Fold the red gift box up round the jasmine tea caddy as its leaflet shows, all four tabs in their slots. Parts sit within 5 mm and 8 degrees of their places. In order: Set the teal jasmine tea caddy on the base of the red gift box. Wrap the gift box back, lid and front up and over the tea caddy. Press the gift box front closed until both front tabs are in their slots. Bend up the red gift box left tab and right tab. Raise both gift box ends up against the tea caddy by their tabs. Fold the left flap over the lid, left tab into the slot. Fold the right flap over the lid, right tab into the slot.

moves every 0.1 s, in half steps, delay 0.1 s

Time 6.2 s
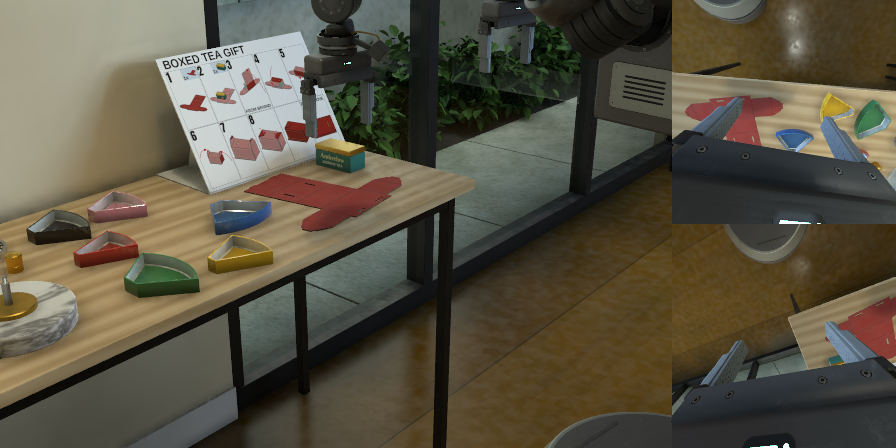C522 R587591676500600500422500438110e642484681 L504601606500600500422500438110e519497556

hold
B500500503
B500500511
B500500522
B501500533
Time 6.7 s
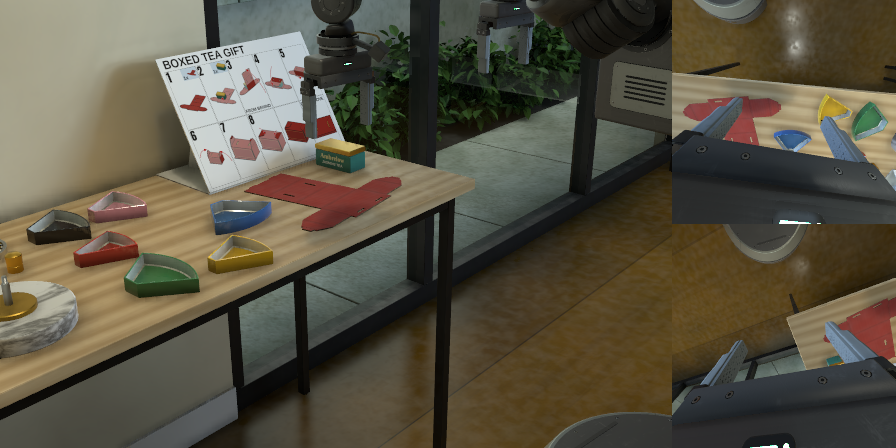C522 R586591674500600500423500437110e641484681 L504601603500600500423500436110e519497554

L499500496 B501500543
R498500497 L499500496 B501500552
B501500561
L501500497 B501500568
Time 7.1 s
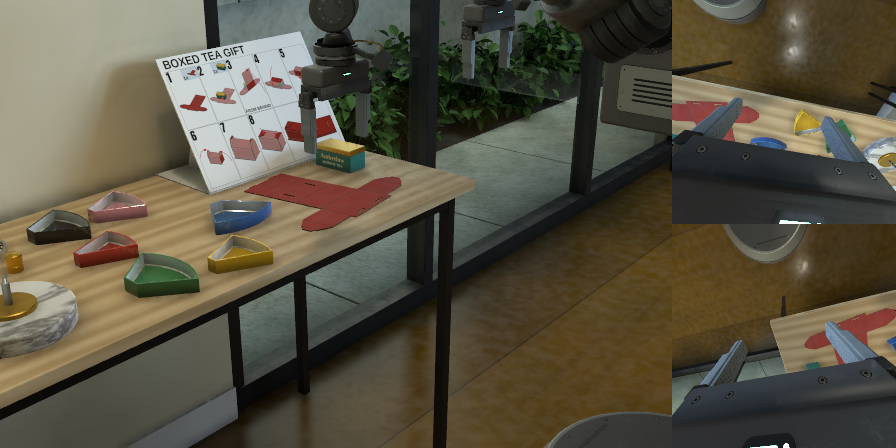C522 R575591664500600500432500427110e630484678 L503601582500600500432500427110e524497537

L501500497 B501500574
B502500578
B502500581
R500500500 B502500582
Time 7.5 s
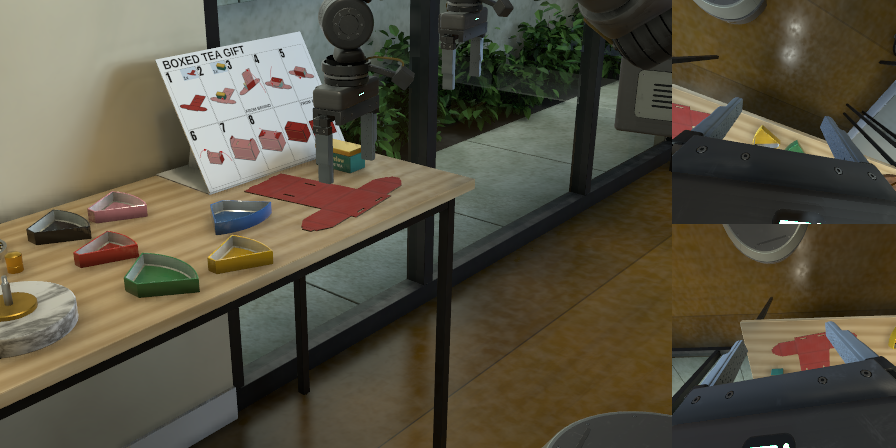C522 R558591640500600500452500412110e606484667 L509601543500600500452500412110e543497503

B501500581
B501500580
B501500577
B502500571
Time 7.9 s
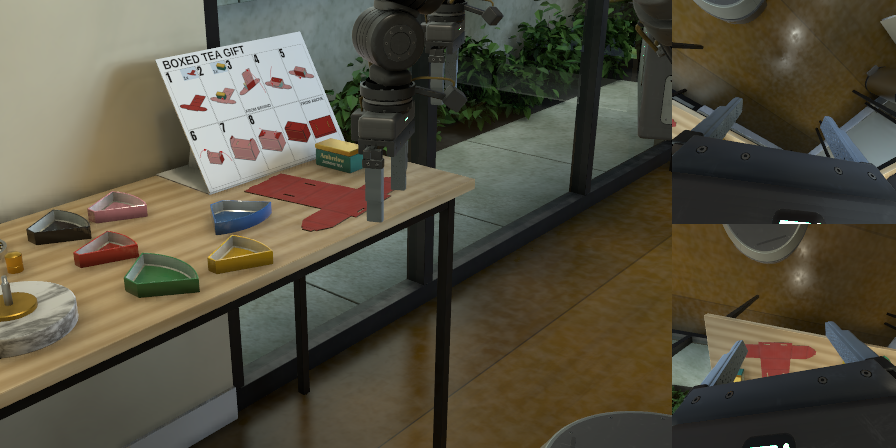C522 R549591618500600500471500404110e593484656 L521601513500600500471500404110e559497483

B501500565
B501500557
B501500548
L499498503 B501500538
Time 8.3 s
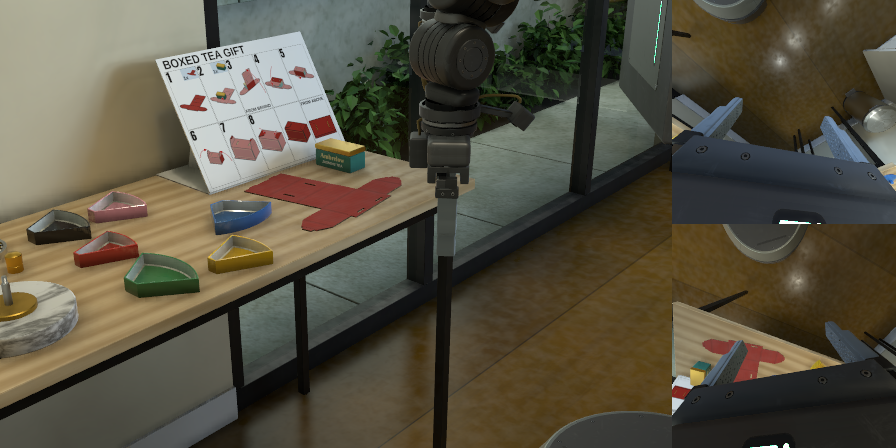C522 R545591597500600500489500401110e581484642 L537601489500600500489500401110e581497466

R499500503 B500500529
B500500518
R501500504 L498500504 B501500506
B508500493
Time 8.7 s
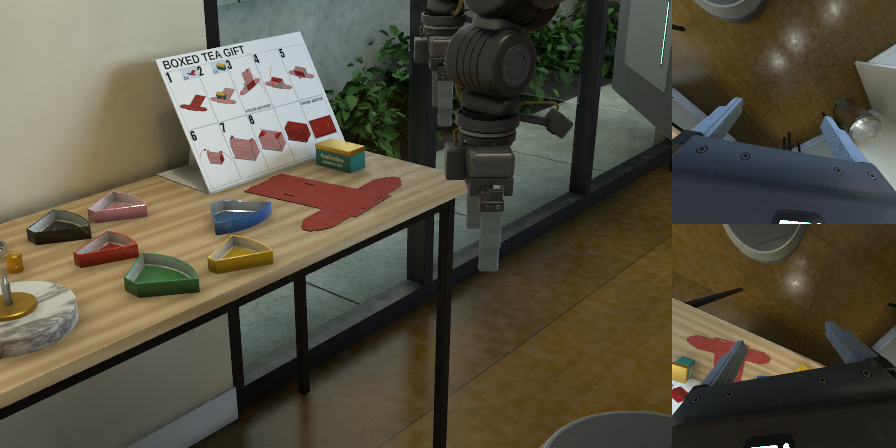C522 R545591589500600500497500400110e576484635 L544601480500600500497500400110e592497460

B519500479
R493502504 L495500503 B531499465
L489504505 B541498453
R492504506 B551497444
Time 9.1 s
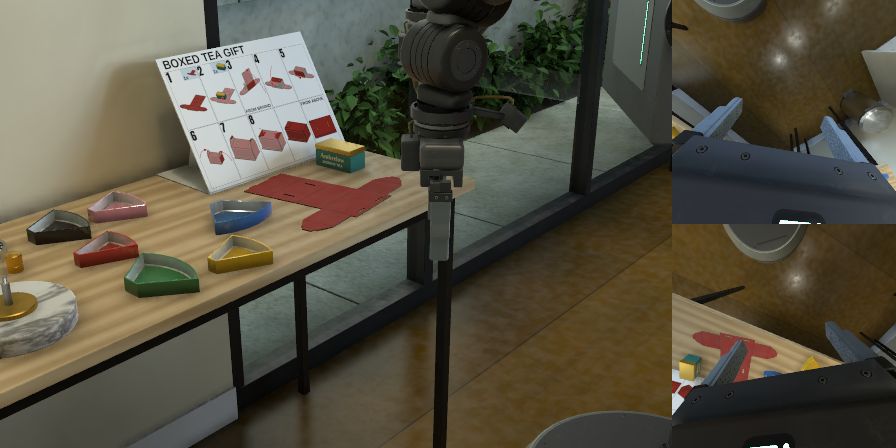C522 R534591601500600500487500401110e569484643 L523601492500600500487500401110e569497467

L496500505 B559497437
R499500506 B564496432
B566496429
B566496429
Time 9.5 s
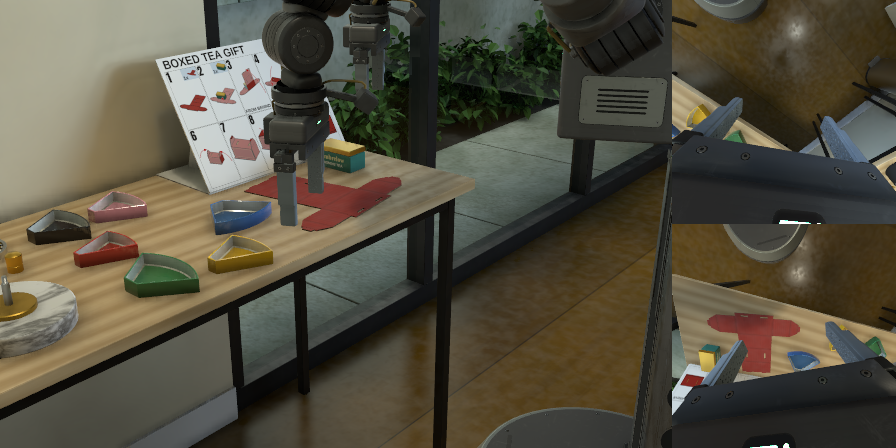C522 R515591625500600500471500404110e559484658 L485601520500600500471500404110e533497484

L502498503 B564496431
B558496436
B550497445
B542498455
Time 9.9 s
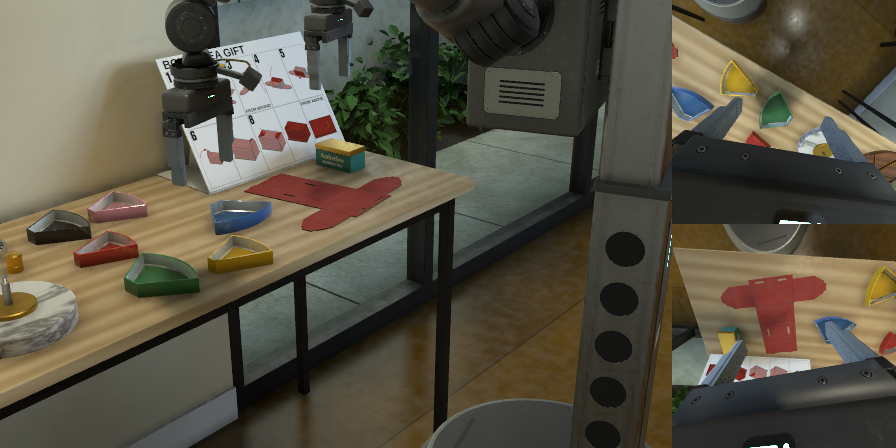C522 R498591660500600500451500413110e547484685 L446601564500600500451500413110e480497523

L507496496 B530499469
B518499481
R504496492 L504498492
R504496492 L504498492
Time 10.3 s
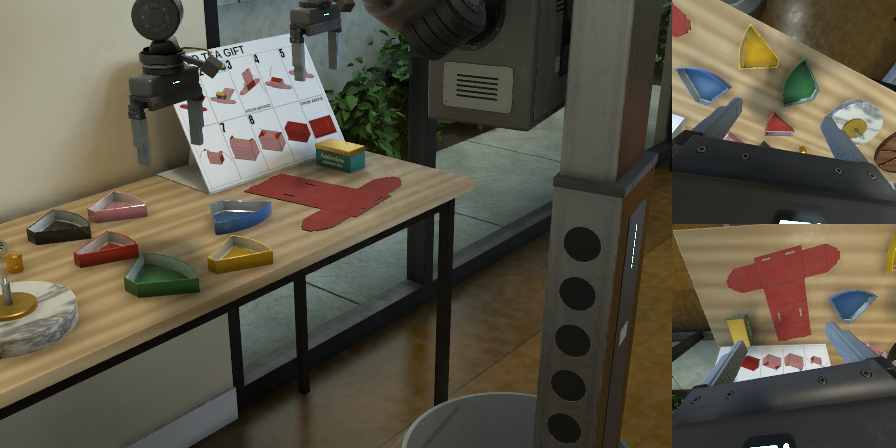C522 R494591671500600500445500416110e544484692 L436601578500600500445500416110e468497534

hold
L502498499
hold
hold
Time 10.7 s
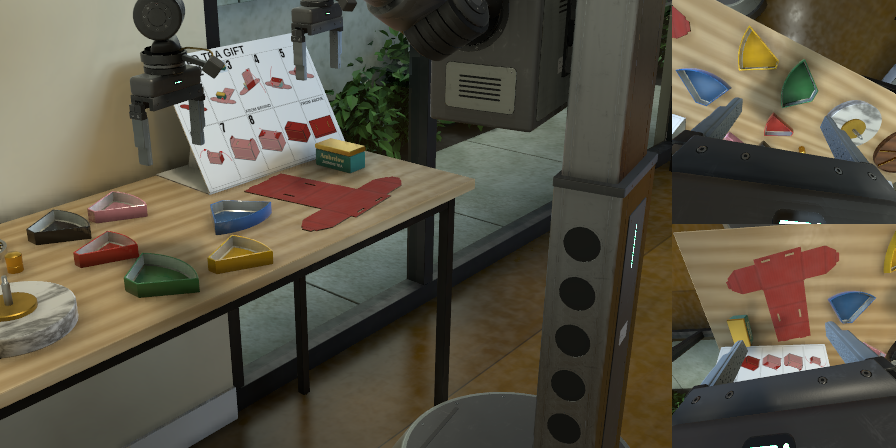C522 R494591669500600500445500416110e544484692 L437601577500600500445500416110e468497534

hold
hold
hold
hold
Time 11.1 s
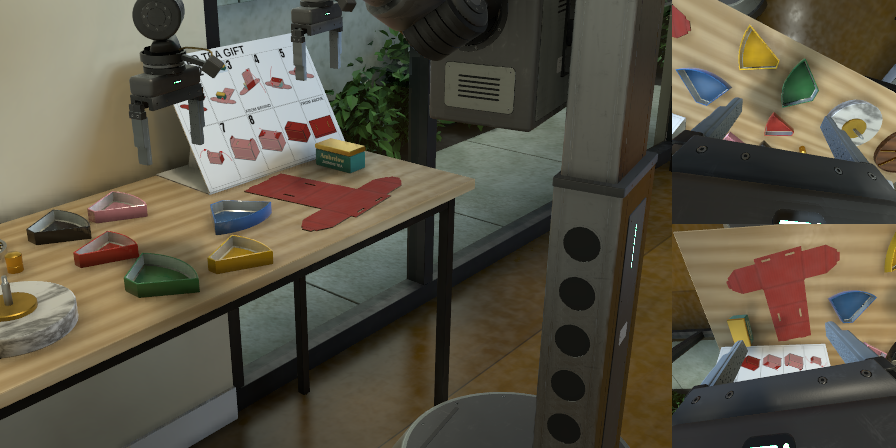C522 R494591670500600500445500416110e544484692 L437601577500600500445500416110e468497534

hold
R502508511500520500480 L497500453504490502480
R505518518500540500500e491524540 L497502407509478503500
R508528526500560500500e487534555 L509516382517472500500
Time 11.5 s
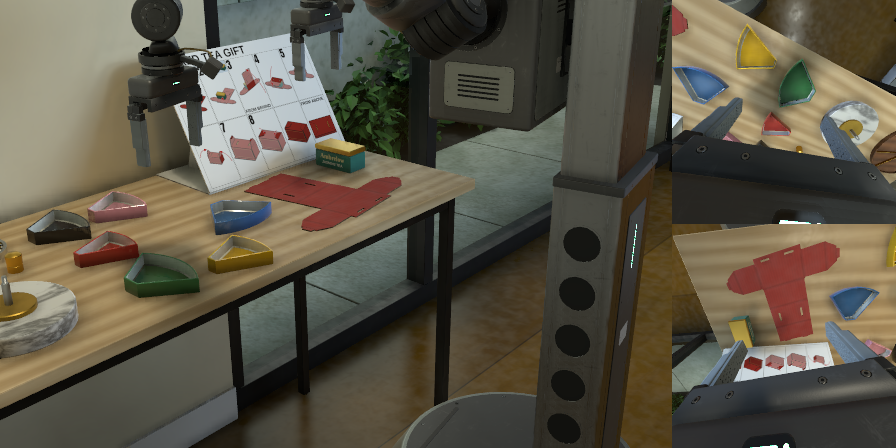C522 R494592671500600500439500421110e544484693 L437601572499600501449501414110e469497532

R507532529500572500500 L523534392521474498500
R508538540500584500500 L540560417523478494500
R508540543500588500500 L556580450527482489500
R510542544500590500500 L570598496530490484500
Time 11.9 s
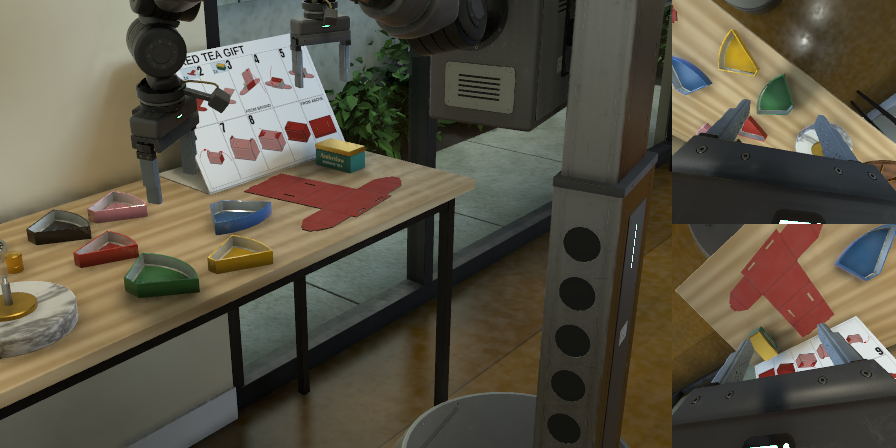C522 R496599677500600500408500460090e542491703 L442609553500599516464515408090e479511503

R509540542500588500500 L580602540535500484500
R509538542500586500500 L586570584535512484500
R509538542500582500500 L589528616535520484500
R509532535500570500500e500526529 L579498623528526488500e488670503
